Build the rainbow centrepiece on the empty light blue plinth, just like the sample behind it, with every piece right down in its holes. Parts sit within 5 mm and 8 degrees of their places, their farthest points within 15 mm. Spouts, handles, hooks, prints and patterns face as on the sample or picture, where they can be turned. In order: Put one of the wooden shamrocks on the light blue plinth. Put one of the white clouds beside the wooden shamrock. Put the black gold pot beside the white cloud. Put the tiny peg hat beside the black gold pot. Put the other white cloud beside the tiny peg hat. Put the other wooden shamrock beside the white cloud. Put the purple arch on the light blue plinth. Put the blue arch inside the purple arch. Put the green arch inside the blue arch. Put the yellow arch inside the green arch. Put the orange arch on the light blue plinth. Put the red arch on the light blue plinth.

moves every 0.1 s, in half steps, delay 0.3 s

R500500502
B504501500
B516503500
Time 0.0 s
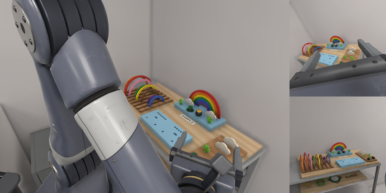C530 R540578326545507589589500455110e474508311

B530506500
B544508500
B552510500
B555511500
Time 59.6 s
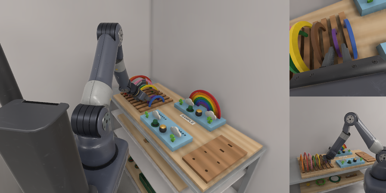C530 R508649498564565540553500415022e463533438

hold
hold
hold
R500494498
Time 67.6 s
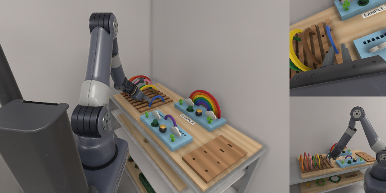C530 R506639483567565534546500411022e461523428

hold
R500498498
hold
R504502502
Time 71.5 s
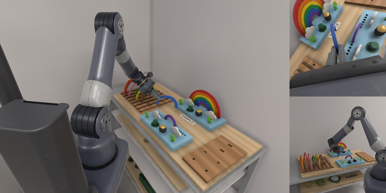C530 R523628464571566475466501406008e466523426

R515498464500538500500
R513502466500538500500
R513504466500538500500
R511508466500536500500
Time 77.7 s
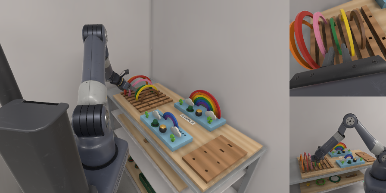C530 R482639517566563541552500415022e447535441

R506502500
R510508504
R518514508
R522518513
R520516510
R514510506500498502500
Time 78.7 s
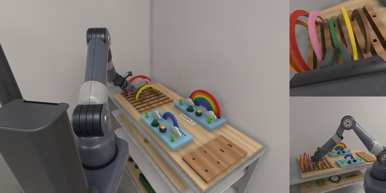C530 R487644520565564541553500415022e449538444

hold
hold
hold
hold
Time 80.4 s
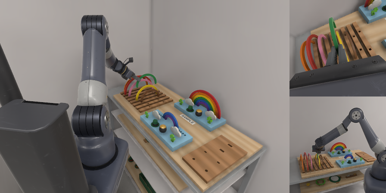C530 R491617513570564531540500408008e450525431

R537486439500538500500
R537492439500538500500
R537498439500538498500
R537502439500538500500
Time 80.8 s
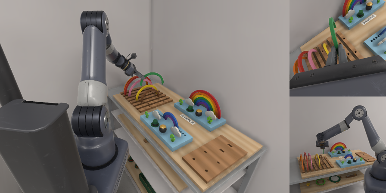C530 R499610500576564510512501401008e453521426

R538506437500538500500
R535508439500538500500
R535510439498538500500
R533512439498538500500
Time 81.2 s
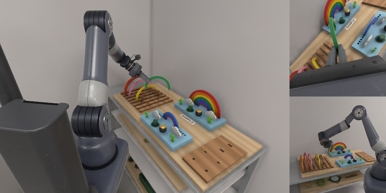C530 R507610487576564488484501401008e456521426

R533514439500538500500
R533514439500538500500
R533518439500538500500
R531520441500538500500
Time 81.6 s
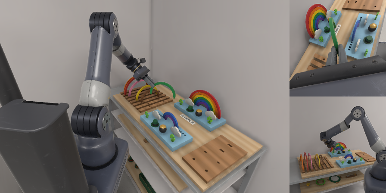C530 R515613474569564467457500410008e461522427

R531524441500538500500
R531532441500538500500
R529540447500534500500
R525550453500530500500
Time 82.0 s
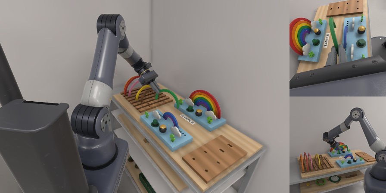C530 R522617461557564449433500426008e468524428

R517548464500522500500
R508538482500512500500
R502522494
hold
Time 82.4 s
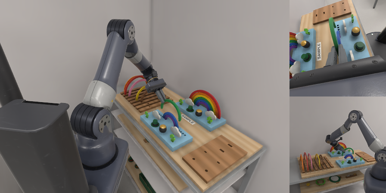C530 R528627450543564436417500445008e476529431

hold
hold
R500510498
R500520498
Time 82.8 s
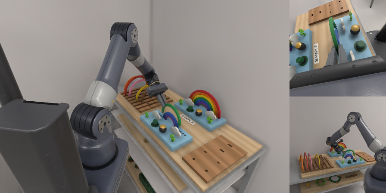C530 R528631449541564435415500447008e479532433

R500528498
R500530500
R500526500
R500518498
R500514498
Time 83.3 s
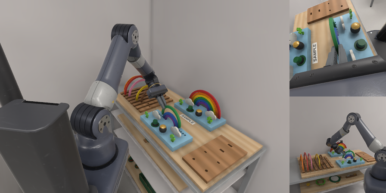C530 R528635449541564435415500447008e480534434

R500512498
R500506500
hold
hold
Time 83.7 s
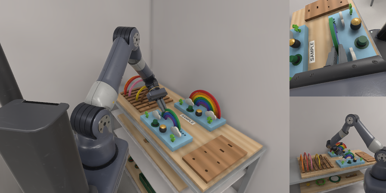C530 R528640449541564435415500447008e481537436

R500500498
R500500498502500500510
hold
hold
R500498498500500500500
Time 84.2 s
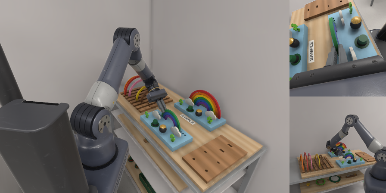C530 R528641449541564435415500447008e481538437

R500496500
R494492506
R488484516500498500500
R477474533500490500500
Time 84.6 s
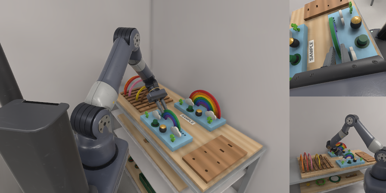C530 R528641449541564435415501447018e481538437

R465470547500480500504
R459476551500472500500
R461484551500464500500
R465490547500462500500
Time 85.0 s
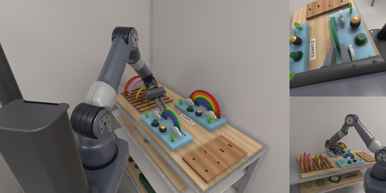C530 R526638453543564436417500445018e478537437

R465492545500462500500
R465494545500462500500
R465496543500462500500
R467496541500462500500
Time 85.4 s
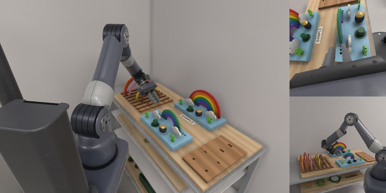C530 R518634463555564447430500428022e469534438

R467498541502462500500
R467498539502464502500
R465498539500462502500
R465500539500462500500
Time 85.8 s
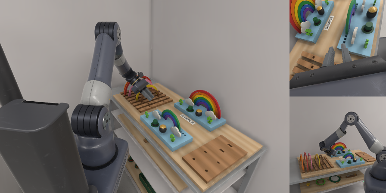C530 R510633475570564467457500410022e461532437

R467502539500462500500
R467500539500462500500
R465500539500462500500
R465502539502462500500
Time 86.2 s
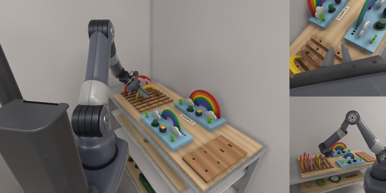C530 R502633484576564488484500401022e455530436

R465502539502462500500
R465502539500462500500
R467504539500462500500
R469506541500462502500
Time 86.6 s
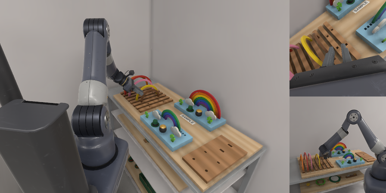C530 R494633493576564510513500401022e450528435

R473508539500464502500
R483510532500474500500
R494510520500484500500
R500506510502492500500
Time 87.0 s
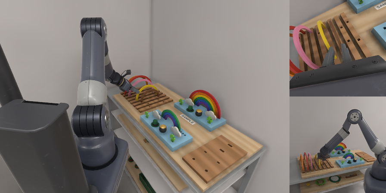C530 R487634502570564531540500408022e448528434

hold
hold
hold
R506502500
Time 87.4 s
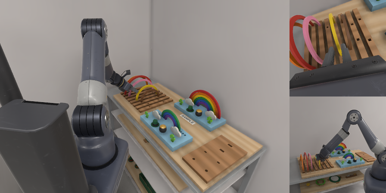C530 R485637507565564540553500415022e448529435

R512508504
R518514510
R522518513
R520516510
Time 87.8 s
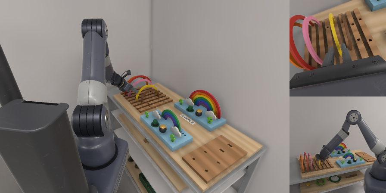C530 R485637508565564541553500415022e449529435

R514510506
R506504500
hold
hold
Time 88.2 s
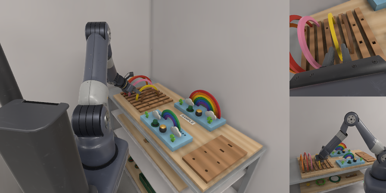C530 R489641510565564540552500415022e451532438

R500498498500500500478
hold
hold
hold
hold
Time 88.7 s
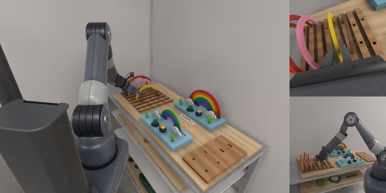C530 R490641510565564540553500415020e451533439

hold
R502498498
R502490498
R502478498
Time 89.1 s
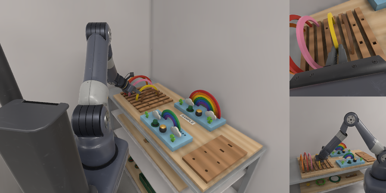C530 R490641510565564540553500415008e451533439

R502462496500502500500
R506448490500506500500
R517442476500516500500
R527442461500528500500
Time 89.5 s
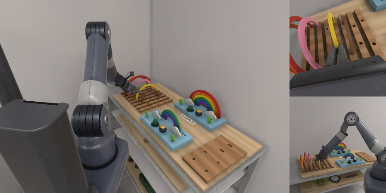C530 R490639510565564540553500415008e451531438

R533452453500534500500
R535464449500538500500
R537472449500540500500
R535476449500538500500
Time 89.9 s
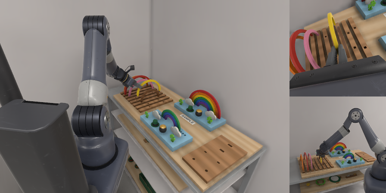C530 R493628506569564532542500409008e452525431

R535482447500538500500
R535484447500538500500
R535486447500540500500
R533486447500540500500
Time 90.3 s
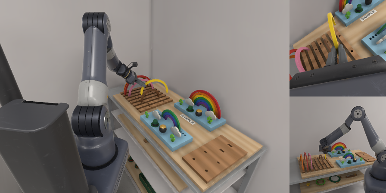C530 R501621495575565512515501401008e454522428

R531488449500538500500
R531490449500538500500
R533492447498540500500
R531494447498540500500
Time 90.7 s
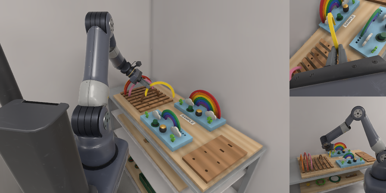C530 R508618484575565489485501401008e457522427

R529496449500538500500
R529498447500538498500
R529500449500538498500
R529504451500538500500
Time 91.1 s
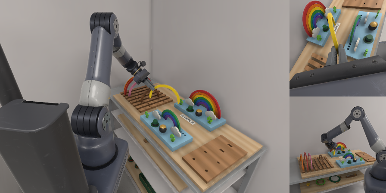C530 R514616474570565470461500408008e462523427

R529510451500538500500
R527520451500538500500
R523536457500534500500
R521546464500528500500
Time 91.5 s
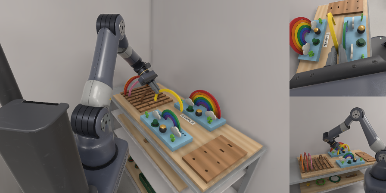C530 R521617462557565449433501426008e468525428

R513542478500516500500
R504532490500506500500
R500516496
hold
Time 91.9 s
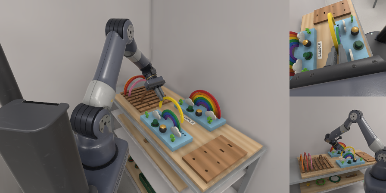C530 R526624452542565437417501445008e476529431

hold
hold
R498508498
R498520498
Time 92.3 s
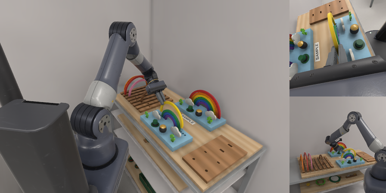C530 R527629451541565435415501447008e478532433

R498528498
R500530500
R500524500
R500518498
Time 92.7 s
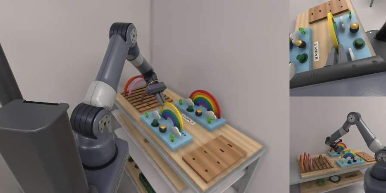C530 R527632451541565435415501447008e478533433

R500514498
R500512498
hold
R500502498
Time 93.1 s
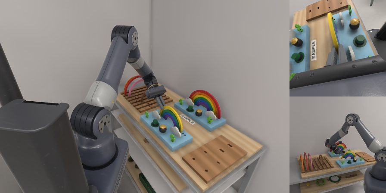C530 R526637451541564435415500447008e479536436

hold
hold
R500500498502500502510
hold
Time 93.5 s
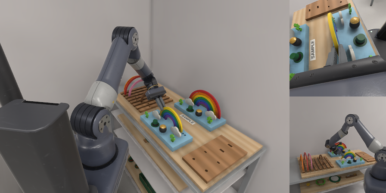C530 R527638451541564435415501447008e480537437

hold
hold
R498496500
R496488504
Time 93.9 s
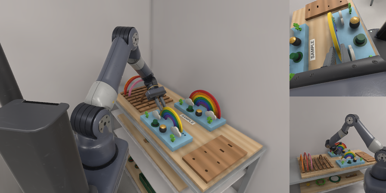C530 R527638451540565435415500447018e480537437

R492478510
R481468526500494498500
R469460541500486498504
R455462557500476500500
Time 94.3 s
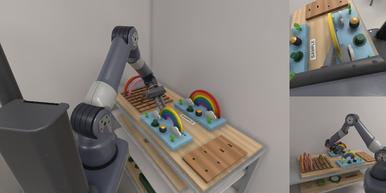C530 R526637452540565435415500447018e479536436

R446472565500470500500
R444482569500464500500
R446488567500464498500
R446492565500464498500
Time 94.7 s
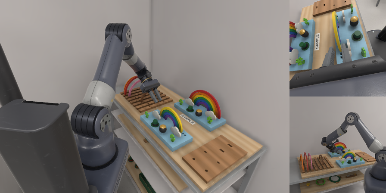C530 R520630460547565440421501439022e473533436

R444496565500464500500
R447498563500464500500
R449500563500462500500
R449500561500464500500
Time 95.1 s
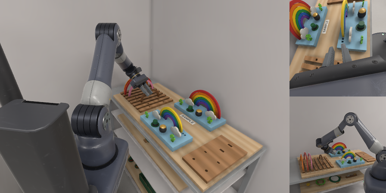C530 R506627478563564456443501418022e462533439

R449502561500464498500
R449502561500464498500
R449502561500464500500
R447502563502462500500
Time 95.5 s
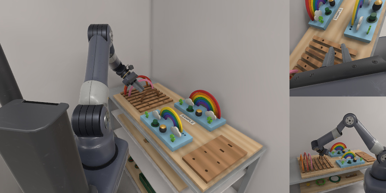C530 R495627492573563475467501406022e453534441

R447504561502462500500
R447506563500462500500
R449506563500464500500
R449506561500464500500
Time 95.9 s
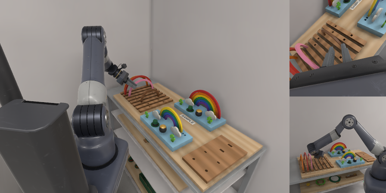C530 R483628506578563496495501400022e445536442

R449506563500464500500
R448508565502464500500
R452508565502464500500
R459512563500464500500
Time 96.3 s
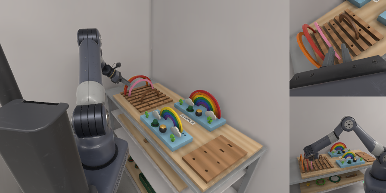C530 R471630520576563517522500402022e439539443

R469516557500470500500
R485516542502480500500
R499512524502490500500
R506506508
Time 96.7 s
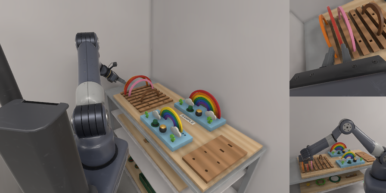C530 R462632533570563534544500410022e435543446

R504500500500498500500
hold
hold
R506502502
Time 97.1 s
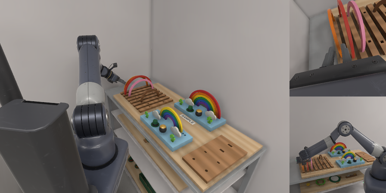C530 R461635539567562541552500415022e435547448

R512508504
R518514508
R524518513
R522516511
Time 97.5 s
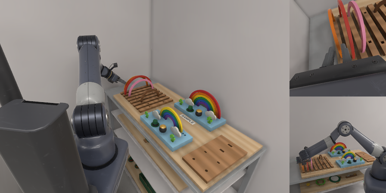C530 R461635540567562541553500415022e436547448

R514510506
hold
R504500498
R502498498500500500478
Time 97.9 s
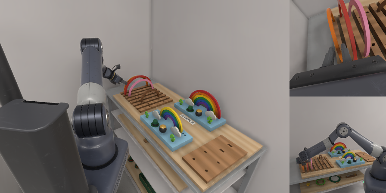C530 R465639542567562541553500415022e438550451

hold
hold
hold
hold
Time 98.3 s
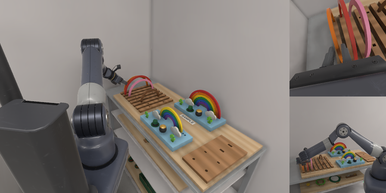C530 R466639543567562541553500415017e438551451

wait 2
R502488496
R502478496
R502462498
R502446496
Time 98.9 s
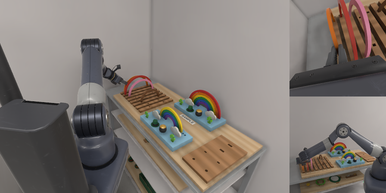C530 R466639543567562541553500415008e438551451

R506422492500504500500
R510406484500506500500
R519400474500512500500
R529402461502518500500
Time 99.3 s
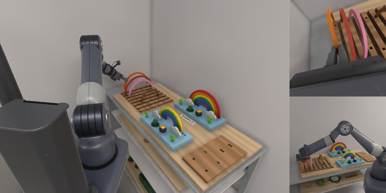C530 R466630542567562541552500415008e438547449

R539410447502526500500
R548424435500532500500
R554442427498538500500
R554460425498538500500
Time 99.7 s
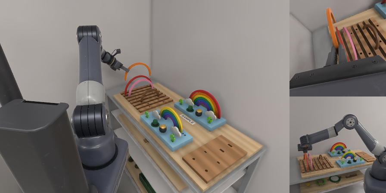C530 R470609536570562534543501410008e440536441

R554474425500538498500
R554482423500538498500
R554492423500538500500
R554496423500540500500
